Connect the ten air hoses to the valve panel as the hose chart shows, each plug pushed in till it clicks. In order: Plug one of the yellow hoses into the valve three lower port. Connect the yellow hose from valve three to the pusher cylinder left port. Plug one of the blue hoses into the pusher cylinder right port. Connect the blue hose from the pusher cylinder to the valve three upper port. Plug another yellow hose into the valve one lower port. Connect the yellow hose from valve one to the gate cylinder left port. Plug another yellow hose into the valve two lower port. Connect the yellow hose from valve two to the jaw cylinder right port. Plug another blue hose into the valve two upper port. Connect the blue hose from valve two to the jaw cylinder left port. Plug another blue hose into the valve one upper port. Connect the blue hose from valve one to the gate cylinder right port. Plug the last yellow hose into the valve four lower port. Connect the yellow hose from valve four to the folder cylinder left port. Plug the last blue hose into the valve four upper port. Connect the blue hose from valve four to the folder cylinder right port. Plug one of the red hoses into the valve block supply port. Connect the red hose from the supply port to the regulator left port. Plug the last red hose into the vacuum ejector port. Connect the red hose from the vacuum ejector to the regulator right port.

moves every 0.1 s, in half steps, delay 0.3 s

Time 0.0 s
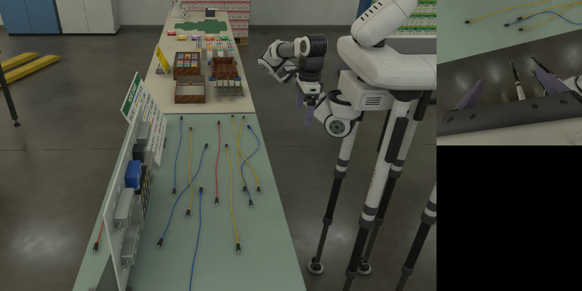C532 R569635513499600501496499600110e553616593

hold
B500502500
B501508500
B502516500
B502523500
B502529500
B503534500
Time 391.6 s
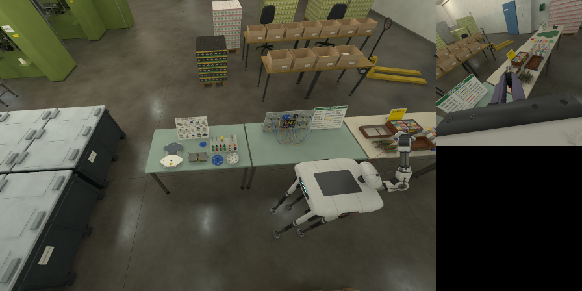C554 R886776474572528564566500425012e862833385

B505500500
B502499502
B501499506
B502499513
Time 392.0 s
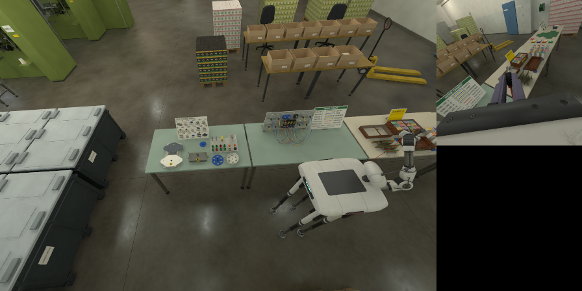C554 R893776475572528564566500425012e867833385

B504498520
B506497526
B507496532
B509496538
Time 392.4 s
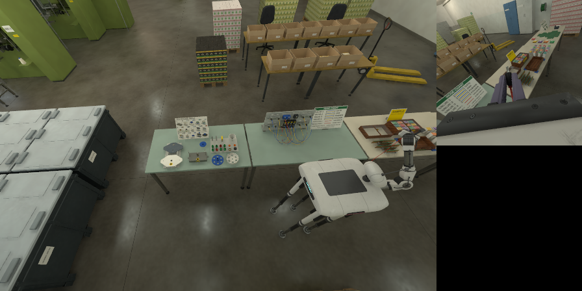C554 R890776480570528566569500428012e868833390

B510496544
B510495549
B511494554
B512494559
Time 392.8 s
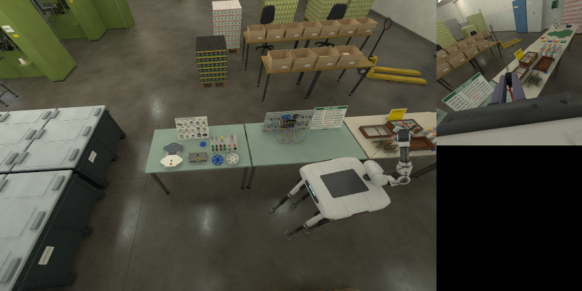C554 R881776496562528574577500436012e869833404

B514494563
B515494567
B515493570
B515493574
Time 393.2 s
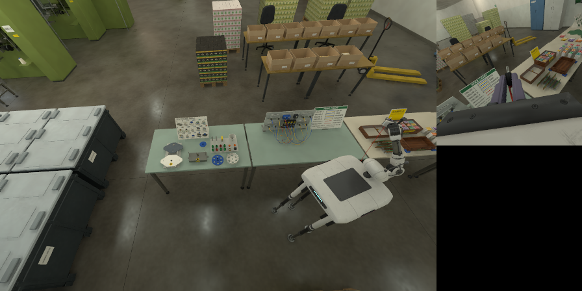C554 R866776516550528582586500448012e868833426

B516493576
B517492578
B517492580
B517492581
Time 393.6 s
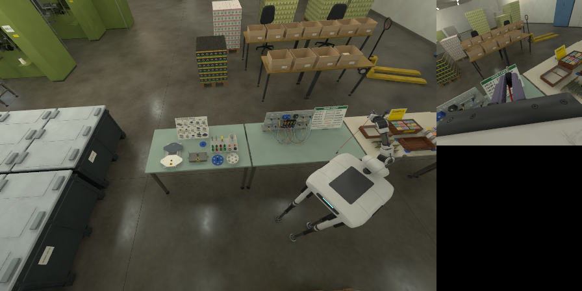C554 R840776540531528591595500468012e861833454

B517493582
B518493582
B518492581
B517492580
